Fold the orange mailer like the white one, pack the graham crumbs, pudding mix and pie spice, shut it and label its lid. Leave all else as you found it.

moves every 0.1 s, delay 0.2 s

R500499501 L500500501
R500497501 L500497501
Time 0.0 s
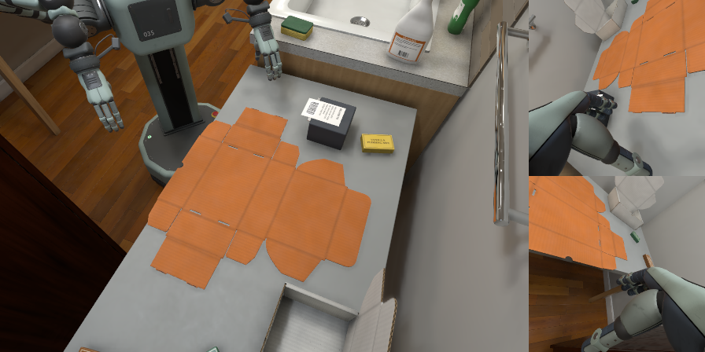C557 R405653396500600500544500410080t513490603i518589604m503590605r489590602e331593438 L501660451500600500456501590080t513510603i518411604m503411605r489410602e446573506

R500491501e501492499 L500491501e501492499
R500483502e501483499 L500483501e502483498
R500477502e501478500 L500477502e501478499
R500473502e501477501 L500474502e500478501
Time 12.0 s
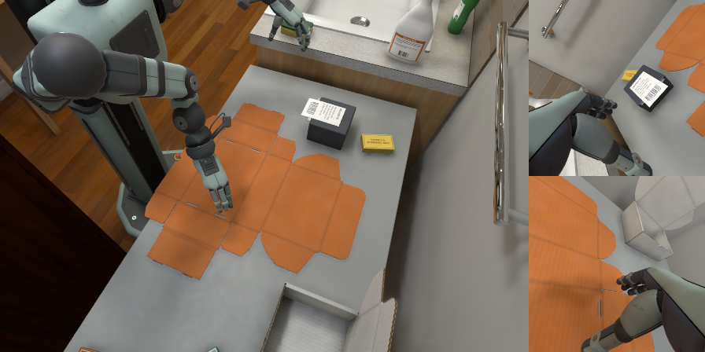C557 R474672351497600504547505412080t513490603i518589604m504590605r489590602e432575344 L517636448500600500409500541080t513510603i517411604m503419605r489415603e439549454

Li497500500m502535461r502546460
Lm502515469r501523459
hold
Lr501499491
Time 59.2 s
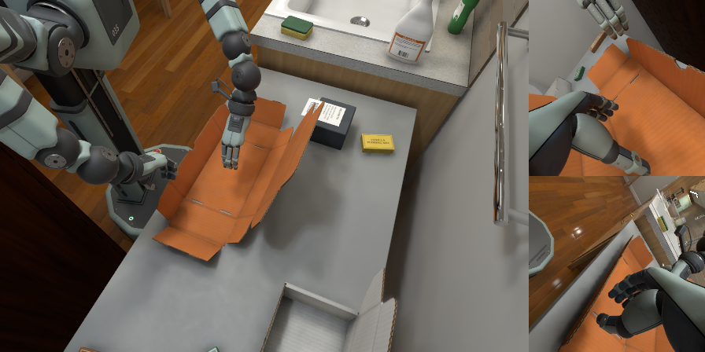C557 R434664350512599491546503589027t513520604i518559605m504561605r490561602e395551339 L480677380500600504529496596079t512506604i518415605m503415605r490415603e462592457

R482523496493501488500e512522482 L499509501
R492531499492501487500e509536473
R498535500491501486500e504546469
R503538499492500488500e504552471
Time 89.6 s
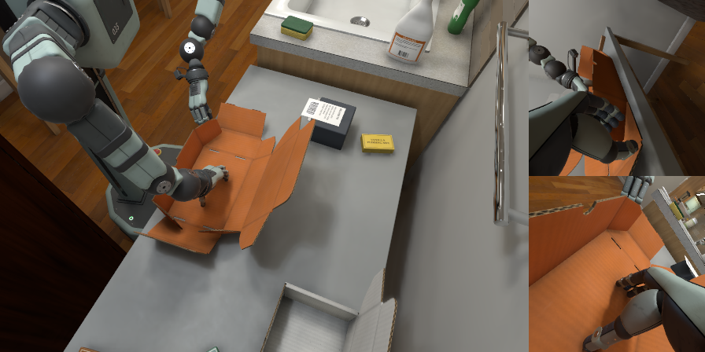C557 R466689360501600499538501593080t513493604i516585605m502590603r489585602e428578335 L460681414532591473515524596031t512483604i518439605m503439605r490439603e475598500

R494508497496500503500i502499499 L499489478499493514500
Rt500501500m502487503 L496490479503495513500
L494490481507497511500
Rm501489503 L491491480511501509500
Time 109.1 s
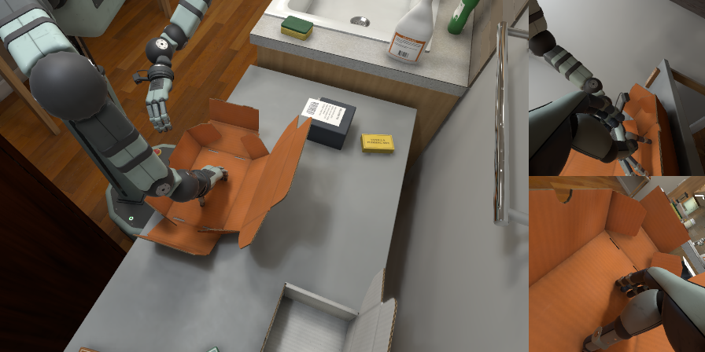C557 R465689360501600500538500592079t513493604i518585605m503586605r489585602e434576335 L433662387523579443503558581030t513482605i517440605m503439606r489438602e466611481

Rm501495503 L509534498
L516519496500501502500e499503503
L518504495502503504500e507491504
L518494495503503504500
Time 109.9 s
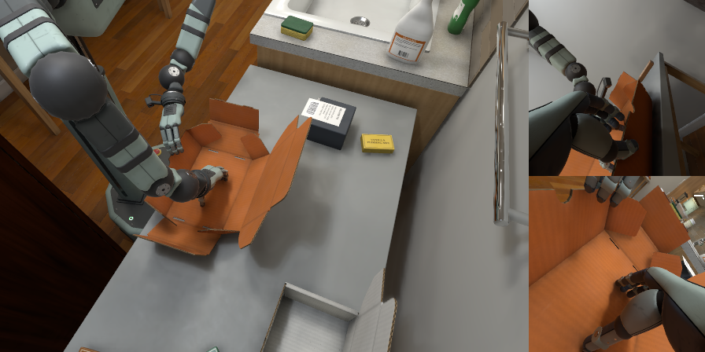C557 R466688360501600500538500592079t513493604i518585605m504585605r489585602e434576335 L442674383516581444503556583030t513482605i517439605m503439606r489438602e466610481

L504498499500501501500
Rm500495502 L491502503498498497500
L485505505498497496500t497499499
L484503506498496496500t499500500
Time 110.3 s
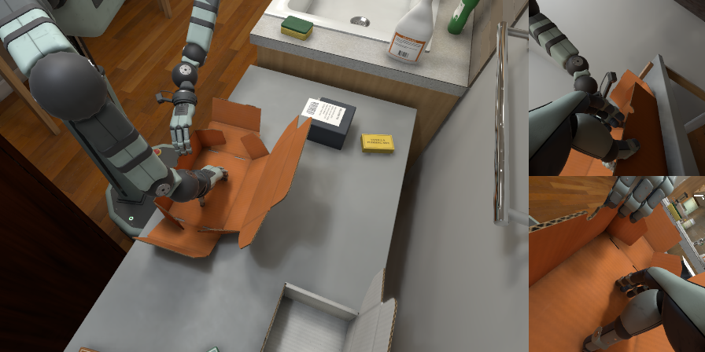C557 R466688360501600500538500592079t513493604i518585605m504585605r489585602e434576335 L446672382511583445504555584031t514483605i517439605m503439606r489438602e467608481

L487493505498497497500
L492481503498498498500
L499470505499498499500e509487508
L506464510500497501500
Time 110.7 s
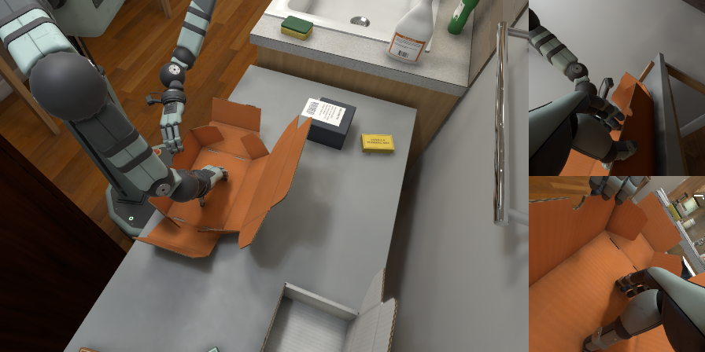C557 R465689360501600500538500592079t513493604i518585605m503585605r489585602e434576335 L440669384518580443503557582031t512483605i517439605m503439606r489438602e466610481

L518472521500493504500
L527483530499489506500
L531488535499488507500
L533489536499488507500
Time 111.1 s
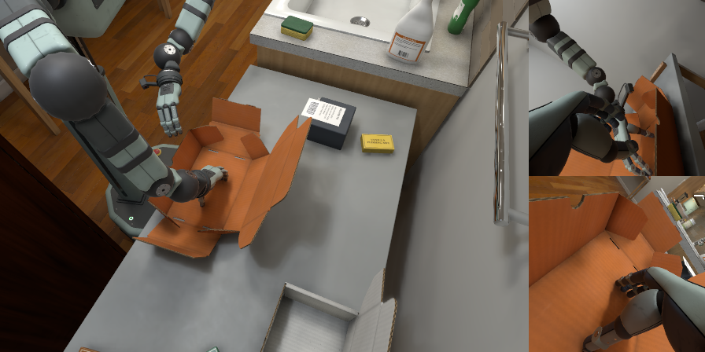C557 R465689360501600500538500593079t513493604i518585605m503586605r489585602e434576335 L445658391520581445494558582031t512483605i517439605m503439606r489438602e471602491

L533489535500488507500e503486539
L530490532500489507500
L518494520500493504500
L505498506
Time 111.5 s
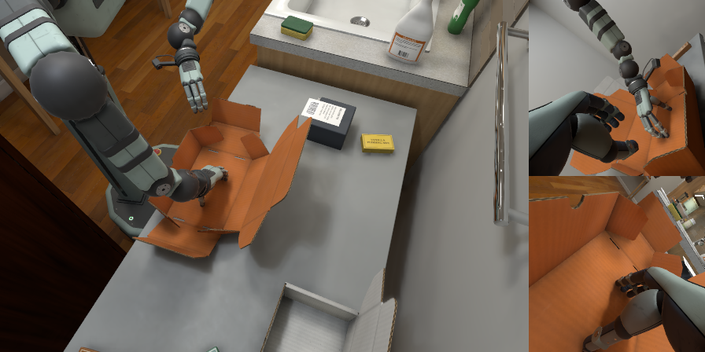C557 R465689360501600500538500592079t513493604i518585605m503585605r489585602e434576335 L461652408521583448470556577031t512483605i517439605m503439606r489438602e473596507

Rm500496503
hold
hold
hold
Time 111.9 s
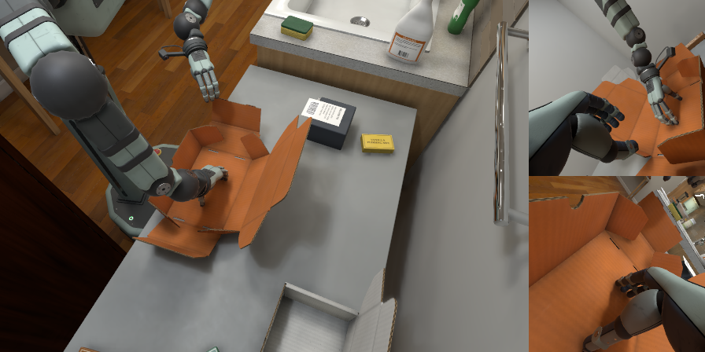C557 R465689360501600500538500592079t513493604i518585605m503585605r489585602e434576335 L462652410521583449468556577031t512483605i517439605m503439606r489438602e473595509

L505509515494491501500t500502500i500497500m500497500r500497500
L509517530489482502500t500506500i500494500m500493500r500494500
L509520537488479502500t500509500i500491500m500490500r500491500
L509520536488480502500t500511500i500490500m500489500r500490500e467550524
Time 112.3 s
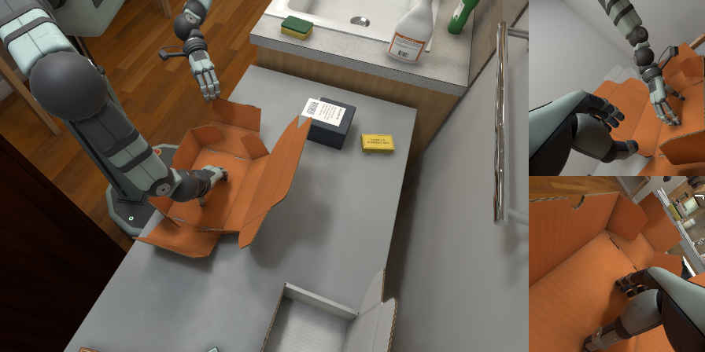C557 R465689360501600500538500593079t513493604i518585605m503585605r489585602e434576335 L465655416527579445458561567036t512485605i517436605m503436606r489436602e469605514

L508522531489481501500t500510500i500490500m500490500r500490500e461548525
L507526526491483501500e460542519
L504533514494490501500e466532510
L500536503498497500500e476522501
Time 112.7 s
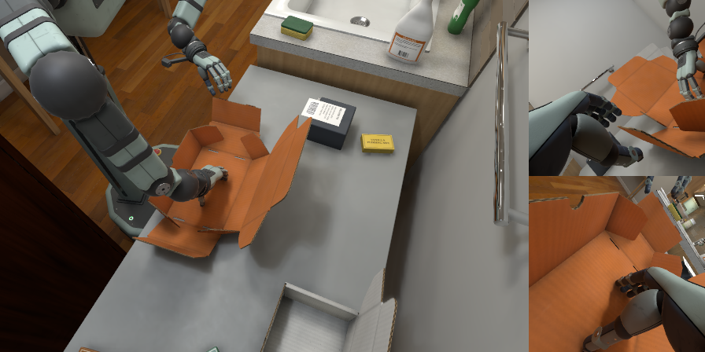C557 R465688360501600500538500592079t513493604i518585605m503585605r489585602e434576335 L469665430541570442440569541059t512496605i518424606m503424606r489424603e453625524

Rm501496502 L499523500
L500508499
L500501499
hold
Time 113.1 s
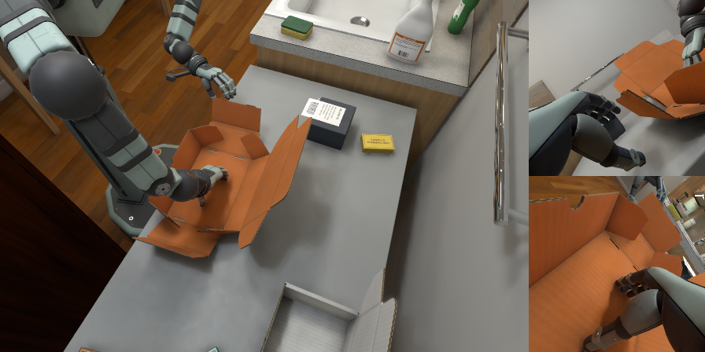C557 R465688360501600500538500592079t513493604i518585605m503585605r489585602e434576335 L469675431543569442439570538061t512498605i518424605m503423606r489423602e446631524

Lt508509500m500493500r500492500
Lt512516498m500487499r500487498
Rm501497503 Lt512521494m500487499r499487497
Lt512519491m500487498r499487496
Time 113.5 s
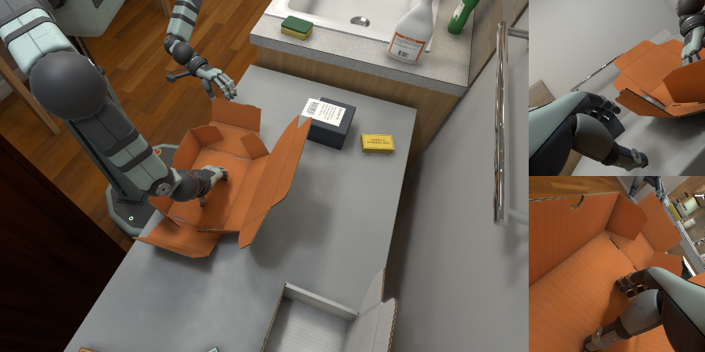C557 R465689360501600499538500592079t513493604i518585605m503585605r489585602e434576335 L469675431543569442439570538078t521509604i518424605m503414605r489413602e446631524

Lt509512493m500487497r499488496
Lm500488496r499491497
Rm500497502 Lm500490497r499493497
Lm500493498r500495498
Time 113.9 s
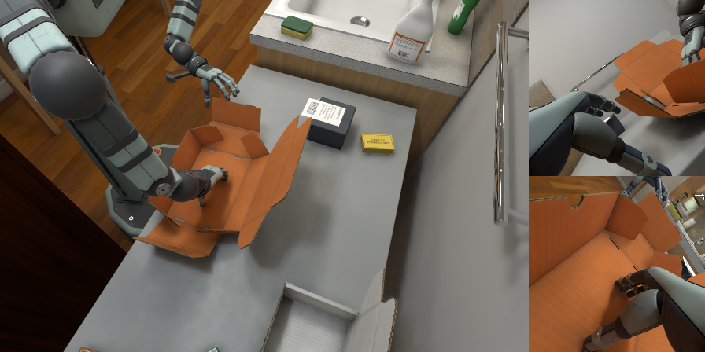C557 R465688360501600500538500592079t513493604i518585605m504585605r489585602e434576335 L469675431543569442439570538080t531524596i518424605m503399602r488400597e446631524

Lm500495499r500495498
Lm500495499
Lm500496499r500497499
hold
hold
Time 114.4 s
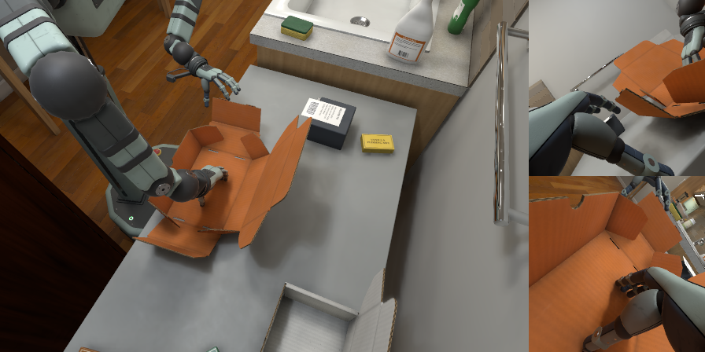C557 R465689360501600499538500592079t513493604i518585605m503585605r489585602e434576335 L469675431543569442439570538080t532524596i518424605m503390600r488393595e446631524

L496500491
L493500483
L493496480
L494492481e495508490
L494490483e492509494
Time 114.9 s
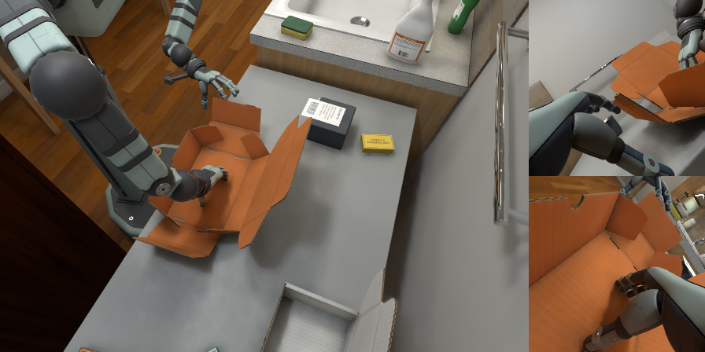C557 R465689360501600499538500592079t513493604i518585605m503585605r489585602e434576335 L467674426543569442439570538080t532524596i518424605m503389600r488393594e446634519

L495490484e494507491
L495491483
L494492481
L494494481
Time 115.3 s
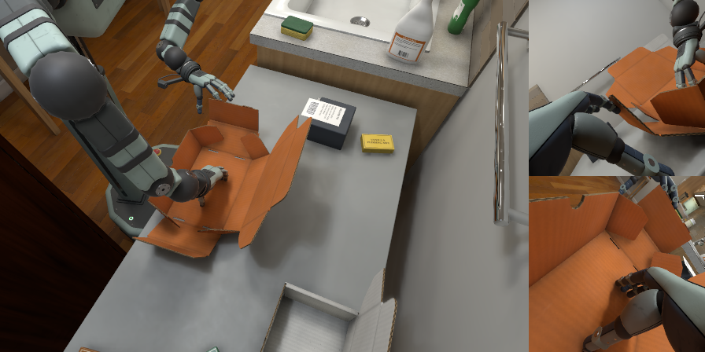C557 R465689360501600499538500592079t513493604i518585605m503586605r489585602e434576335 L465670419543569442439570538080t532524596i517423605m503389600r488393594e444637515

L494495481
Rm501496503 L494496481
L494497480
L494497480
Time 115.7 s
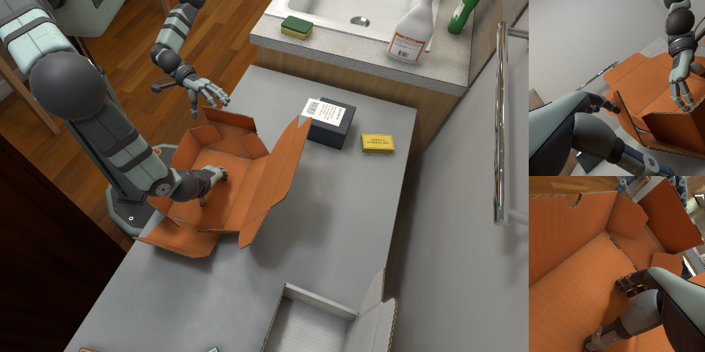C557 R465689360501600499538500592079t513493604i518585605m503586605r489585602e434576335 L462667410543569442439570538080t532524596i517423605m503389600r488393594e443639507

L494499481
L494502482
L495505483e491506485
L495507484
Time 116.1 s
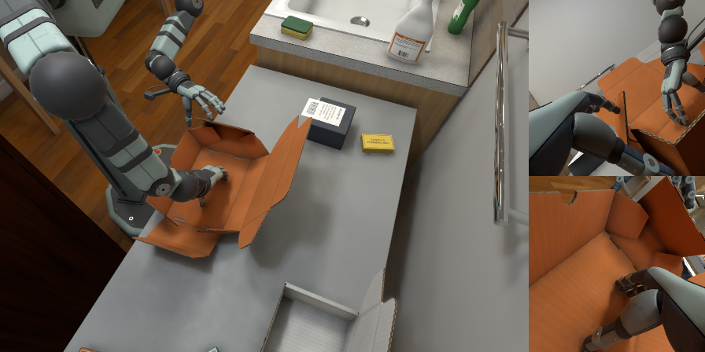C557 R465689360501600500538500592079t513493604i518585605m504586605r489585602e434576335 L459667402543569442439570538080t532524596i517423605m503389600r488393594e441641499

L495507485
L496509488
L498510493t499499501
L500508497t500496502
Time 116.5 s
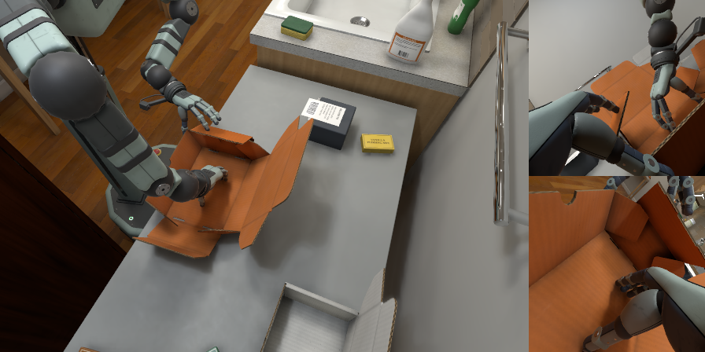C557 R465688360501600499538500592080t513493604i518585605m504586605r489585602e434576335 L457669395543569442439570538080t532524596i517421605m503389600r488393594e437643493

Lt504494503
Rm500496502 L501503501
Lt504494502
Lt503492503
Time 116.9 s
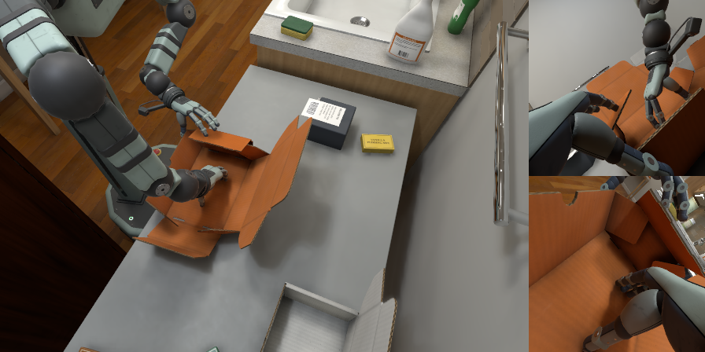C557 R465688360501600499538500592080t513493604i518585605m503586605r489585602e434576335 L456671393543568441440570538080t535520598i518418605m503389600r488393594e436643492

Lt502486504
Lt502489503
Rm501495503 Lt501496501
Lt499503499
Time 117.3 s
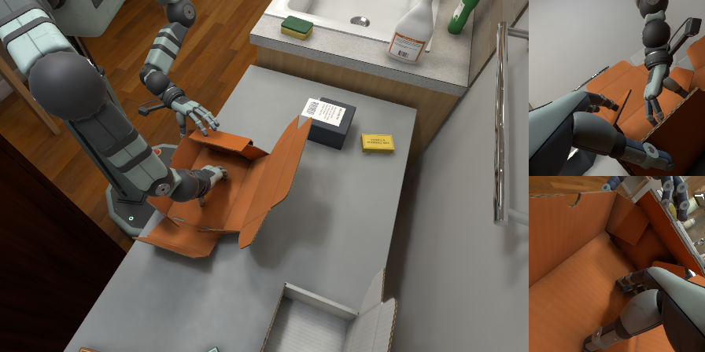C557 R465689360501600499538500592080t513493604i518585605m503586605r489585602e434576335 L456671393543568441440570538080t537509601i518418605m503389600r488393594e436643492

R496510497 Lt501497500
Lt501495501
Lt501495501
hold
hold
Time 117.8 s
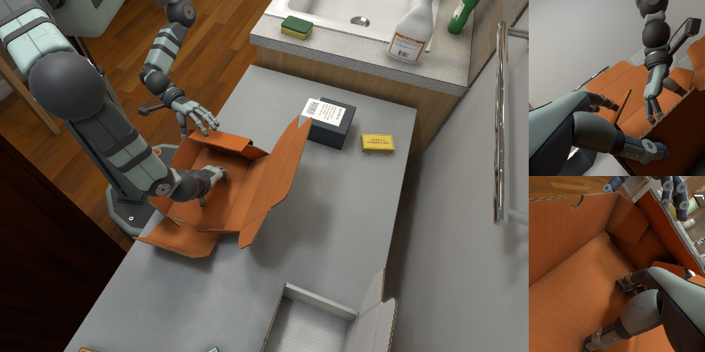C557 R465688360501600500538500592079t513493604i518585605m503585605r489585602e434576335 L456671393543569441440570538080t538505602i518418605m503389600r488393594e436643492

hold
L502500501
L502499501
L502499501
Rm500495502
hold
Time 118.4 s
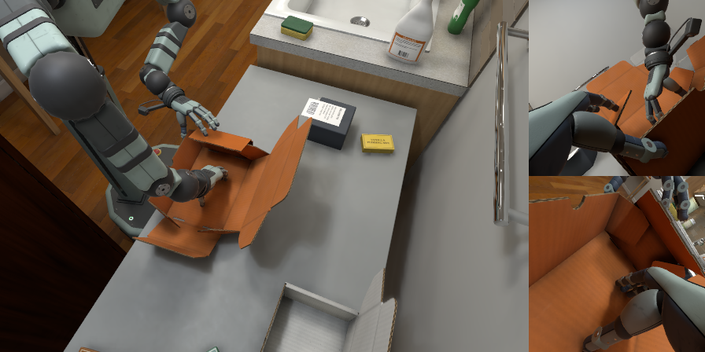C557 R465688360501600500538500592079t513493604i518585605m504585605r489585602e434576335 L457670393543569442440570538080t538505602i518419605m503389600r488393594e437643492

hold
Lt496499501
hold
hold
Lt499499500
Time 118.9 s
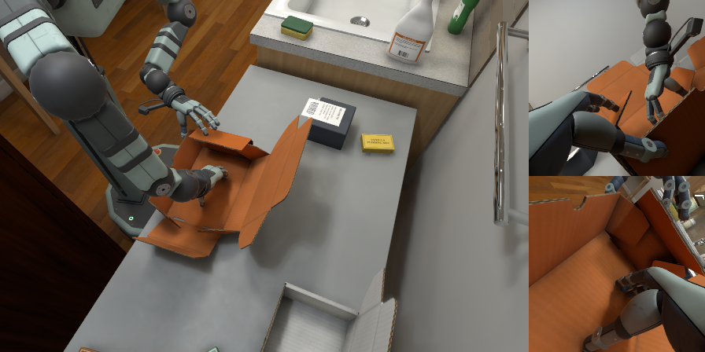C557 R465689360501600500538500592079t513493604i518585605m503585605r489585602e434576335 L457670393543569442439570538080t538505602i518420605m503389600r488393594e437643492

Lt501498500
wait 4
L502501499
L504501498
L506501498
L507501498
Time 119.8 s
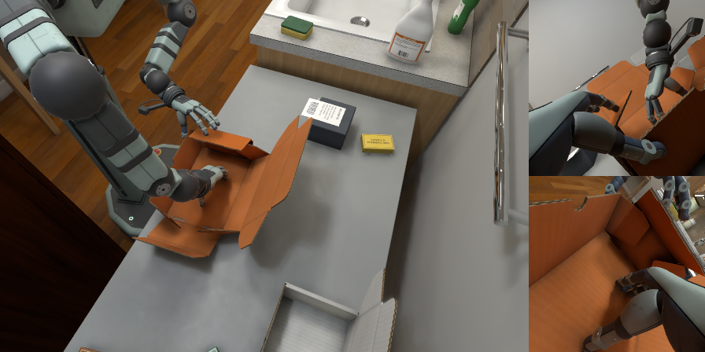C557 R465689360501600499538500592079t513493604i518585605m503585605r489585602e434576335 L457670393543569442440570538080t537505602i518420605m503389600r488393594e437643492

L506501498
Rm500496503 L506501498
hold
hold
